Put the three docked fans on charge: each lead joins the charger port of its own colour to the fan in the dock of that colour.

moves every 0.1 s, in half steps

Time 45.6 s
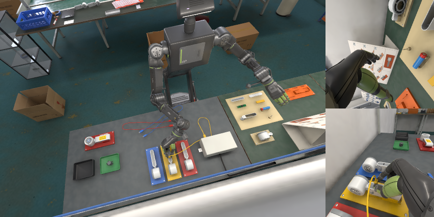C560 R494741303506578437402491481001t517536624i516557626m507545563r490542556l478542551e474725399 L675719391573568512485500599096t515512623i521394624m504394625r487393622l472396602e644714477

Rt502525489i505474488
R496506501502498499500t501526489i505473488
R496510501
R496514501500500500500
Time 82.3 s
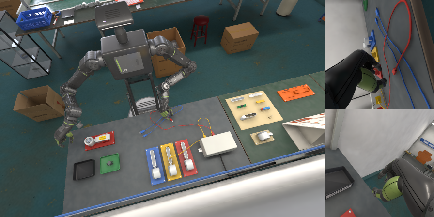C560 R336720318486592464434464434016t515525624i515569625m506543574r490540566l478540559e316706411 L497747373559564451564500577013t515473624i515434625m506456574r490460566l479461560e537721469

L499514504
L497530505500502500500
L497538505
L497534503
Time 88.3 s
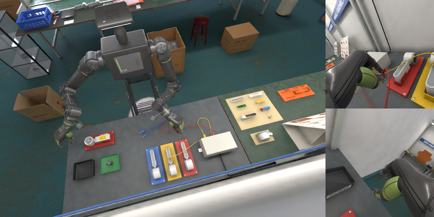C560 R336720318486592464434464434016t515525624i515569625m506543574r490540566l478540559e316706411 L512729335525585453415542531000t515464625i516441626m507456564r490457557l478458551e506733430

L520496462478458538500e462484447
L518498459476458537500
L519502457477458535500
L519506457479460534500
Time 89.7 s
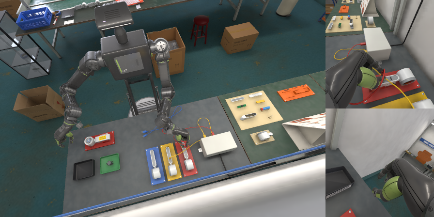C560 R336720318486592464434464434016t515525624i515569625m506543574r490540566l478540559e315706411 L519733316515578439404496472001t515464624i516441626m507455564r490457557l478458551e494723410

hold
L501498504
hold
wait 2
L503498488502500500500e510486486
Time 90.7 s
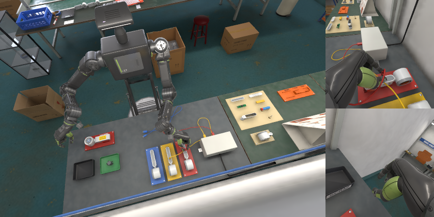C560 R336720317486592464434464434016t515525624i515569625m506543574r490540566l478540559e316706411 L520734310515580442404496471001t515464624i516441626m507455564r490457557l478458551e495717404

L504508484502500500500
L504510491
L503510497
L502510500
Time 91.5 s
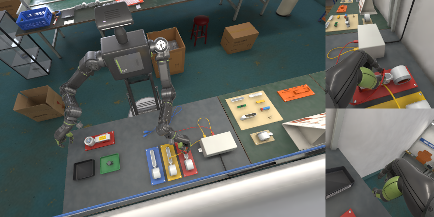C560 R336720318486592464434464434016t515525624i515569625m506543574r490540566l478540559e315706411 L520739308515581443404497471001t515464624i516441626m507455564r490457557l478458551e495716403

L501508502
Lt501490497i501510497
Lt501489496i502512496
Lt501487496i502513496m500500499r500500499
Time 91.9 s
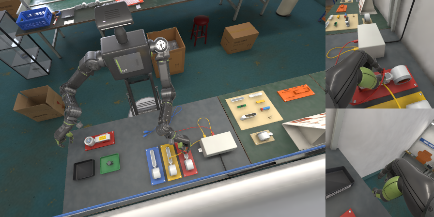C560 R336720318486592464434464434016t515525624i515569625m506543574r490540566l478540559e316706411 L520739308515581443404497471000t515463624i516441626m507455564r490457557l478458551e494716403

Lt501485495i502515495
Lt502481493i503519492
L500504502500502498500t503475490i505525489
L500504502501502496500t503474489i505526488
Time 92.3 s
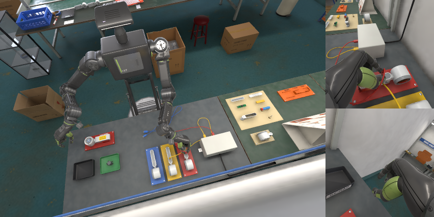C560 R336720318486592464434464434016t515525624i515569625m506543574r490540566l478540559e316706411 L520739307515580443404497471000t515463624i516442625m507455563r490457556l478458551e495716403

L500506502
L500510502502500500500
L501512504
L501512504501500502500
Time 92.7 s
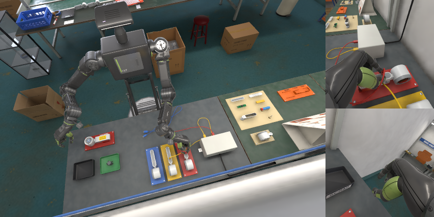C560 R336720318486592464434464434016t515525624i515569625m506543574r490540566l478540559e316706411 L520740308516580443404499471000t515463624i516442625m507455563r490457556l478458551e494716403

L503512503500500510500
L503512503499500514500
L500512502503500497500e504498499
L496512501507500479500e510492494
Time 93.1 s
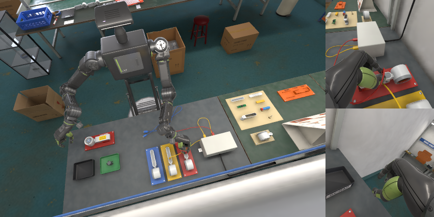C560 R336719318486592464434464434016t515525624i515569625m506543574r490540566l478540559e316706411 L520740308514580442404496471000t516463624i516442625m507455563r490457556l478458551e495716403

L500510502503500495500e513496499
L505510503498500518500e513504507
L503508503499500506500
L497508503504500483500
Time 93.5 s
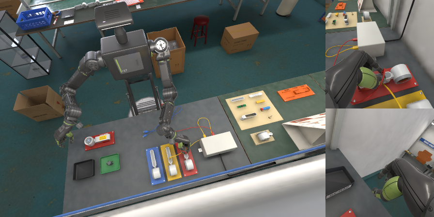C560 R336720318486592464434464434016t515525624i515569625m506543574r490540566l478540559e316706411 L520741308514580442404497471000t516463624i516442625m507455563r490457556l478458551e497716403

L498508501505500489500
L501506502500500506500
L503502503500500510500
L504498501
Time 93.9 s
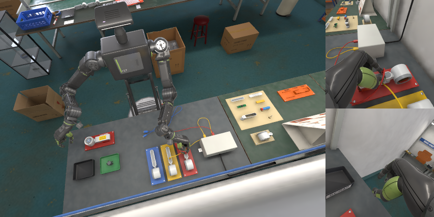C560 R336720318486592464434464434016t515525624i515569625m506543574r490540566l478540559e316706411 L520741308516580443404499471000t516463624i516442625m507455563r490457556l478458551e497716403

hold
hold
hold
Lt502477491i504522490m500500501
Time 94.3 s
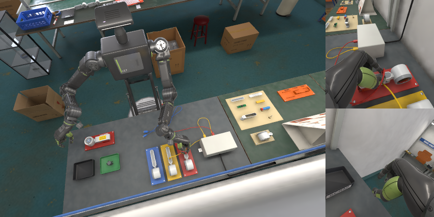C560 R336720318486592464434464434016t515525624i515569625m506543574r490540566l478540559e315706411 L520740307516581443404499471000t515463624i516442625m507455563r490457556l478458551e497716402

L501498504t501491496i502510496m500500502r500501502l501501503
Lt500506499i499495499m499501506r500502507l501503505
Lt500512500i498490500m499502508r500502509l500502504
Lt500512500i498489500m500501505r500501506
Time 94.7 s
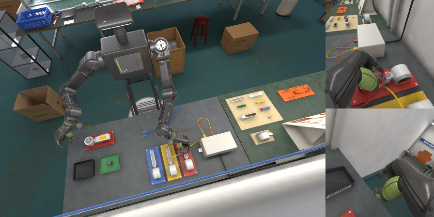C560 R336720318486592464434464434016t515525624i515569625m506543574r490540566l478540559e315706411 L520741308516581443404499471010t515471624i516435625m506457570r490460564l478461556e497716403

Lt500509501i499493501m500500502r500500502l500500502
Li500499500m500500502r500500502
Lt500503501i500501500r500500501
Lt500501500m500500502r500500501l500500502
Lm500500502
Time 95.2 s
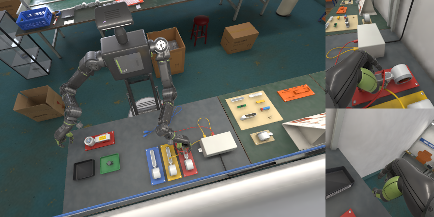C560 R336720318486592464434464434016t515525624i515569625m506543574r490540566l478540559e315706411 L520741308516581443404499471018t515477624i515431625m506457573r490460566l478461558e497716403

L500496508
L498494516t500499500l501500501
L495490530
L491488543
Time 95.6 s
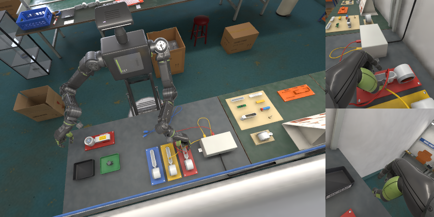C560 R336720318486592464434464434016t515525624i515569625m506543574r490540566l478540559e315706411 L519739312516581443404499471017t515476624i515431625m506457574r490460566l479461560e497718405

L490486547t500499500
L492488541
L495492528
L499496514
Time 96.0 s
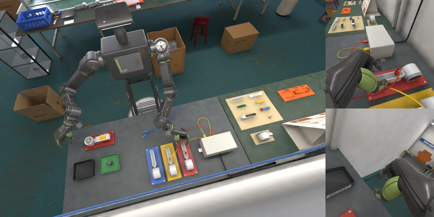C560 R336720318486592464434464434016t515525624i515569625m506543574r490540566l478540559e315706411 L517737319516581443404499471016t515475624i515431625m506457574r490460566l479461560e498723410

hold
hold
hold
hold
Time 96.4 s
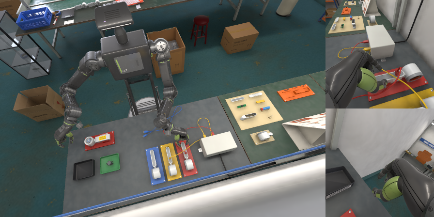C560 R336720318486592464434464434016t515525624i515569625m506543574r490540566l478540559e315706411 L517737319516581443404499471016t515475624i515431625m506457574r490460566l479461560e498723411

hold
hold
L502492525502502500500
L506486551505506497500e523518532
L517482574510510494500e540522547
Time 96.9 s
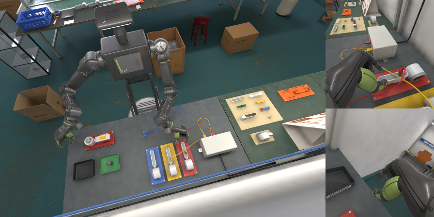C560 R336720317486592464434464434016t515525624i515569625m506543574r490540566l478540559e315706411 L518736324516582444404500473016t515475624i515431625m506457574r490460566l479461560e500725414

L530476588513514491500
L550472597517518490500
L570468600522520487500
L584468593524522485500
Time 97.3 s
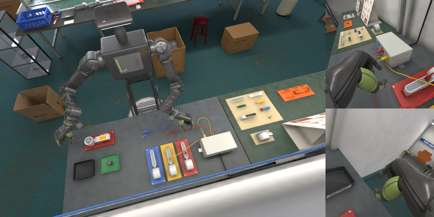C560 R336720318486592464434464434016t515525624i515569625m506543574r490540566l478540559e316706411 L528730344516587453402510486016t515475624i515431625m506457574r490460566l479461560e514729428

L594470585524524485500e593482573
L604470580524524485500e596470578
L608472572522522485500e587462580
L612474565522522485500e581454582
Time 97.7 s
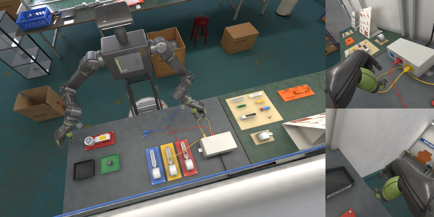C560 R336720318487592464434464434016t515525624i515569625m506543574r490540566l478540559e316706411 L549724362519592465403522507016t515475624i515431625m506457574r490460566l479461560e533723445

L609476560522520487500e570450581
L598478553517518488500e558450574
L583484546513514491500
L565488537510508494500
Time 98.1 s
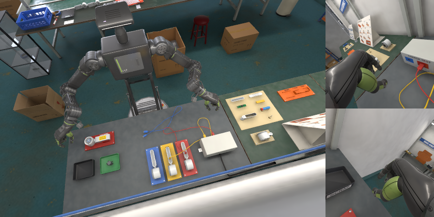C560 R336720318486592464434464434016t515525624i515569625m506543574r490540566l478540559e316706411 L570720373523594475407528523016t515475624i515431625m506457574r490460566l479461560e546713461

L546492530505504497500
L523496516
L507498506
hold
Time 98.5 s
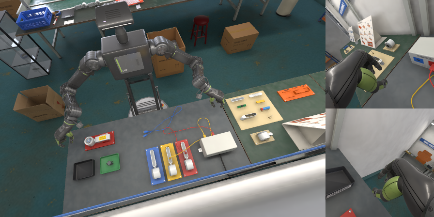C560 R336719318486592464434464434016t515525624i515569625m506543574r490540566l478540559e316706411 L577719377523594477408529526016t515475624i515431625m506457574r490460566l479461560e548710466

hold
hold
hold
L500500502
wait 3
B500502500
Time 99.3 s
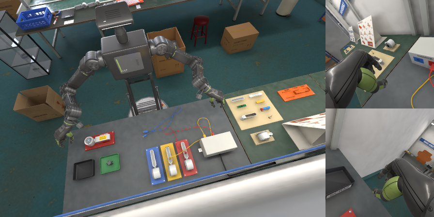C560 R336719318486592464434464434016t515525624i515569625m506543574r490540566l478540559e316706411 L576720377523594477408529526016t515475624i515431625m506457574r490460566l479461560e548711466

B501508500
B502517500
B503527500
B503536501
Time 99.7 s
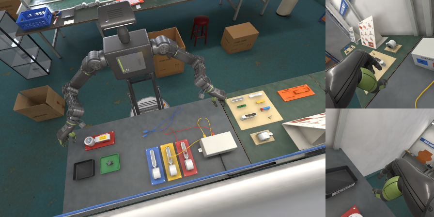C560 R342720319487592464434465434016t515525624i515569625m506543574r490540566l478540559e322706412 L582719378524594477408530526016t515475624i515431625m506457574r490460566l479461560e554711467

B504543501
B505550500
B506555500
B506560501
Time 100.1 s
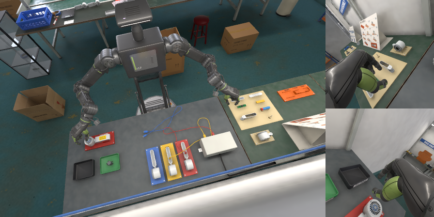C560 R363720322487592464434464434016t515525624i515569625m506543574r490540566l478540559e343706415 L604719381524594477408529525016t515475624i515431625m506457574r490460566l479461560e575711470

L500500500 B507563501
B507565501
B507565501
B507564501
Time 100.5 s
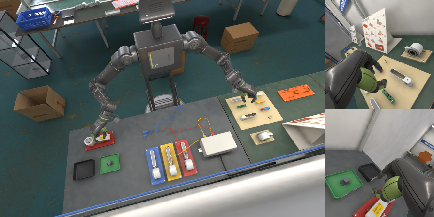C560 R392719325487592464434464434016t515525624i515569625m506543574r490540566l478540559e371706418 L632720386524594477408529525016t515475624i515431625m506457574r490460566l479461560e602711474

B507563500
B506559500
B505554500
B505548501
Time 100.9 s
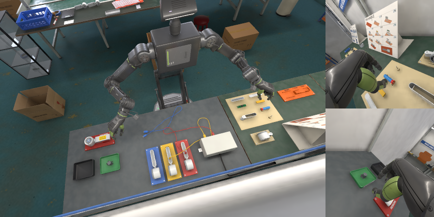C560 R418719329486592464434464434016t515525624i515569625m506543574r490540566l478540559e396706422 L658720389523594477408529525016t515475624i515431625m506457574r490460566l479461560e628711478

B505542501
B504534500
B502526500
B501517500
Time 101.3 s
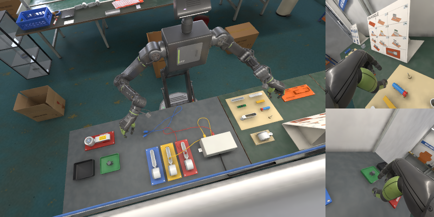C560 R433719331486592464434464434016t515525624i515569625m506543574r490540566l478540559e412706424 L673720392523594477408529525016t515475624i515431625m506457574r490460566l479461560e643711480

B501508500
hold
hold
hold
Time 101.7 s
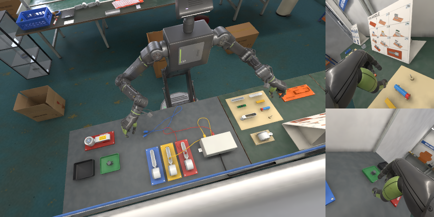C560 R434720331487592464434464434016t515525624i515569625m506543574r490540566l478540559e414706425 L674719392524594477408529525016t515475624i515431625m506457574r490460566l479461560e645711481

hold
hold
hold
hold
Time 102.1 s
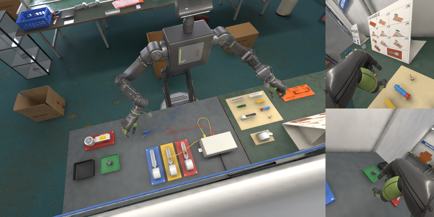C560 R435719331487592464434464434016t515525624i515569625m506543574r490540566l478540559e414706424 L675720392524594477408529525016t515475624i515431625m506457574r490460566l479461560e645711481

hold
R508510510506494508500
R520522520513488516500
R528530528521480524500
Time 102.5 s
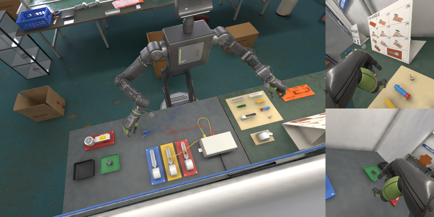C560 R437722333483593467439464429016t515525624i515569625m506543574r490540566l478540559e413705425 L675720392524594477408529525016t515475624i515431625m506457574r490460566l479461560e645711481

R534534529527476532500
R536536530530472537500
R536538530531470539500
R534540529533470540500
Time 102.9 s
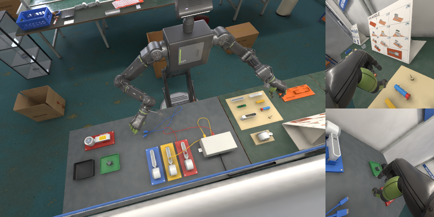C560 R443730340464591482465468412016t515525624i515569625m506543574r490540566l478540559e413704422 L675720392524594477408529525016t515475624i515431625m506457574r490460566l479461560e645711481

R534544529534470538500
R532546527532470537500
R530546526532470537500
R527546523528474534500
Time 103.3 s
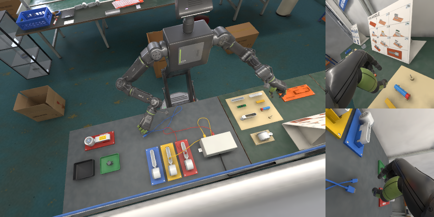C560 R450740346442581492493485401016t515525624i515569625m506543574r490540566l478540559e417706418 L675720392524594477408529525016t515475624i515431625m506457574r490460566l479461560e645711481

R522544520524478529500
R514538516518484519500
R510530511512490511500
R505516505505494505500
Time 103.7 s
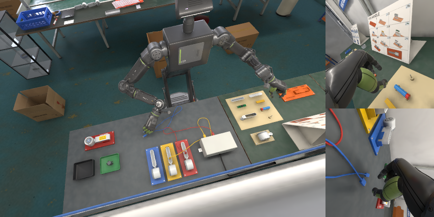C560 R453748350430571495507499400016t515525624i515569625m506543574r490540566l478540559e420710417 L675720392524594477408529525016t515475624i515431625m506457574r490460566l479461560e645711481

R501504502
R498498501500500500500
hold
R500498502
hold
R493502502
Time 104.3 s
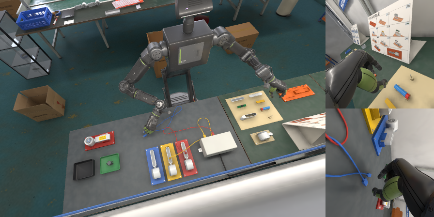C560 R453748350430571494508500400016t515525624i515569625m506543574r490540566l478540559e420710417 L675720392524594477408529525016t515475624i515431625m506457574r490460566l479461560e645711481

R483508504
R474516506
R474522504
R481524503
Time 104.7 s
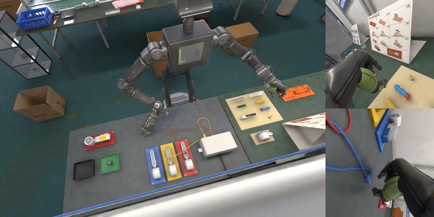C560 R448753350430571494508500400016t515525624i515569625m506543574r490540566l478540559e418708419 L675720392524594477408529525016t515475624i515431625m506457574r490460566l479461560e645711481

R489524503e495496505
R495522503
R498516501
R502512500
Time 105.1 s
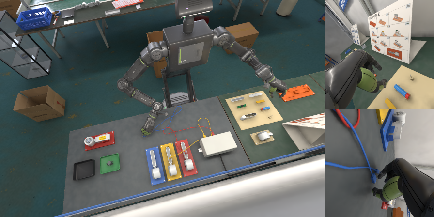C560 R447757351429571494508500400016t515525624i515569625m506543574r490540566l478540559e417708420 L675720392524594477408529525016t515475624i515431625m506457574r490460566l479461560e645711481

R511506499
R517500498
R521498499
R520498501
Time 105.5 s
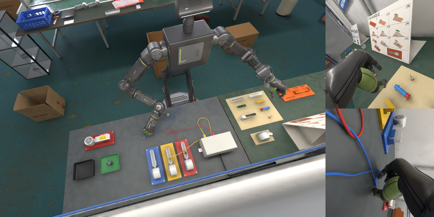C560 R451758350430571494508500400016t515525624i515569625m506543574r490540566l478540559e420711419 L675720392524594477408529525016t515475624i515431625m506457574r490460566l479461560e645711481

R518500503
R512500503
R505502503
hold
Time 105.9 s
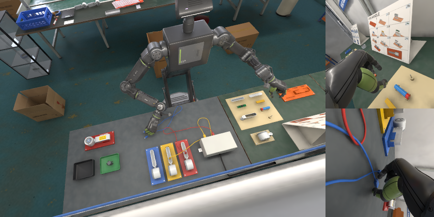C560 R453758351430571494508500400016t515525624i515568625m506543574r490540566l478540559e422712419 L675720392524594477408529525016t515475624i515431625m506457574r490460566l479461560e645711481

R500502502
hold
hold
hold
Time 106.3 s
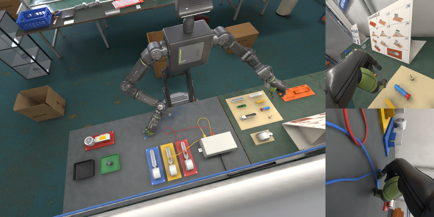C560 R453758351430571494508500400015t514525624i515568625m506543574r490540566l478540559e422713419 L675720392524594477408529525016t515475624i515431625m506457574r490460566l479461560e645711481

hold
hold
Rt501504500i500495500
hold
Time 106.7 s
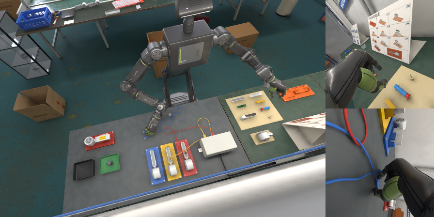C560 R453758351430571494508500400013t514527624i515566626m506543574r490540566l478540559e422713419 L675720392524594477408529525016t515475624i515431625m506457574r490460566l479461560e645711481

R500498500t501505500i500495500
Rt501505500i501494500
R498502500
R498504500t500504500i500494500
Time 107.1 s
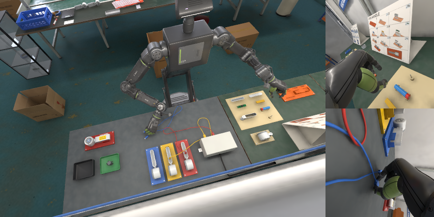C560 R453758350430571494508500400006t515531624i516561626m506543574r490540566l478540559e422713418 L675720392524594477408529525016t515475624i515431625m506457574r490460566l479461560e645711481

R498510501t500504500i500494500
R497514503t501501500i501497499
Rt501503499i500497498m500500498r500500499l501500499
Ri501497498m500500497r500501498l501500498
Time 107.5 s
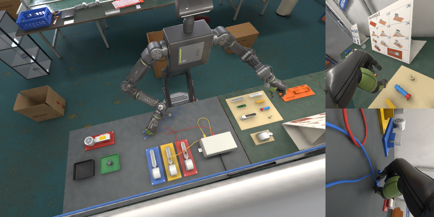C560 R454758350429570493508499400005t514532624i515561626m506544573r490540565l479540559e422713419 L675720392523594477408529525016t515475624i515431625m506457574r490460566l479461560e645711481

Rt502504499i501494499
Rm500500498r500501498
Rt502506499i501492499l500500499
Rt502511497i502488496m500500498r500500498l500500498
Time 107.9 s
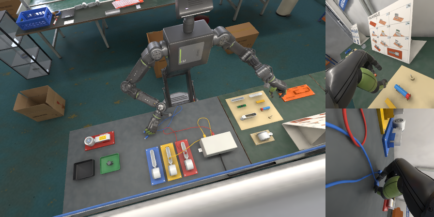C560 R454758350429570493508498400004t514532624i515560626m506544571r490541563l479540557e422713419 L675720392523594477408529525016t515475624i515431625m506457574r490460566l479461560e645711481

R497512503t503517495i503482493m500500497r500500497l500500498
R497506503t503518494i504480492m500500497l500500498
R497500505m500500497r500500497l500501498
R497494505m500500497l500501498
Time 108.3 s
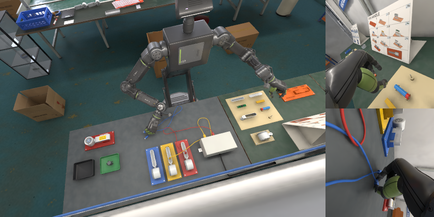C560 R453758350429571494508499400002t515534624i517559626m506544567r490541560l479540554e422713419 L675720392524594477408529525016t515475624i515431625m506457574r490460566l479461560e645711481

R499488504m500500497r500501497l500501498
R500478502m500500497l500501498
R500468502t503511497i500486495l500501498
R500464502t502507498i499490497m500501498r499501498
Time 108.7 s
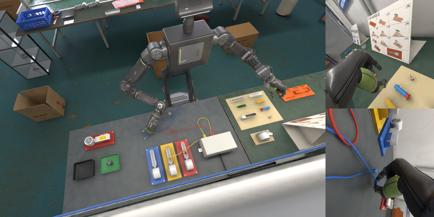C560 R453753350430571494508500400003t515533624i517559626m506544564r490542557l478542552e421712418 L675720392524594477408529525016t515475624i515431625m506457574r490460566l479461560e645711481

R500464502
R498476500m500501500
Rt502509498i501491497r500501500
hold
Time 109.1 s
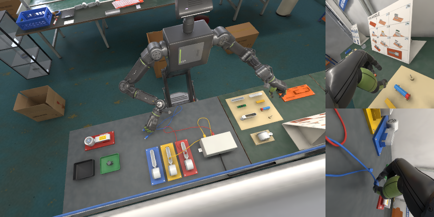C560 R453749350430571494508500400004t516532625i516559626m506545563r490543556l478542551e420710417 L675720392524594477408529525016t515475624i515431625m506457574r490460566l479461560e645711481

hold
hold
R522490504500496500500
R546482506500490500500
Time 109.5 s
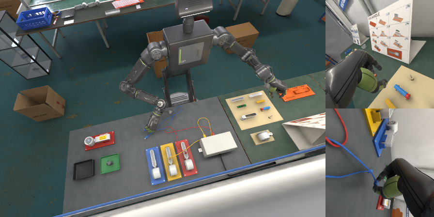C560 R456748350430571493510500401004t516532625i516559626m506545563r490543556l478542551e421711417 L675720392524594477408529525016t515475624i515431625m506457574r490460566l479461560e645711481

R570476510500480500500e524512479
R588472512500470500500
R603470516500460500500
R611472518500456500500
